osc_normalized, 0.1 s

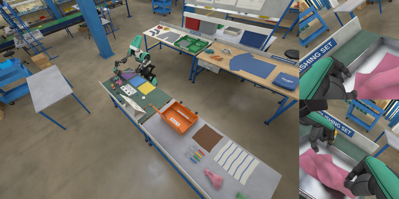R 612 -114 109, 5 18 -98, 100 4 5, 0, tips 16 45 124, 16 56 127, 6 45 63, -10 43 56, -22 42 51. L 702 17 73, -4 -17 -98, -95 32 -2, 20, tips 14 -22 124, 16 -71 126, 6 -43 74, -10 -40 66, -22 -39 59. Base. Camera 1342 1902 1656, -36 -52 -78, -72 68 -12

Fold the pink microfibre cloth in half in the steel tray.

[-0.018, 0.005, -0.009, 0.000, 0.000, 0.000, 1.00, 0.000, 0.000, 0.000, 0.000, 0.000, 0.000, 0.000, 0.000, 0.000, 0.000, 0.000, 0.000, 0.000, 0.000, 0.000, 0.008, -0.005, -0.027, 0.014, 0.007, -0.026, 0.61, 0.000, 0.000, 0.000, 0.000, 0.000, 0.000, 0.000, 0.000, 0.000, 0.000, 0.000, 0.000, 0.000, 0.000, 0.000, 0.000, 0.000, 0.000]
